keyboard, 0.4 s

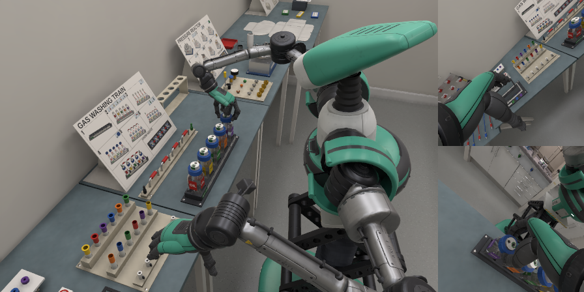R 16 772 1183, -1 100 -2, 97 0 -24, 41, tips 15 18 124, 24 75 125, 6 75 125, -10 42 56, -22 42 51. L -74 609 415, 1 100 0, 86 -1 -50, 96, tips 15 12 123, 21 -106 124, 4 -106 125, -13 -107 122, -28 -104 102. Base. Camera 908, -1 62 79, 100 2 0

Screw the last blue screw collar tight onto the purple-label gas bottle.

R> f5 x15
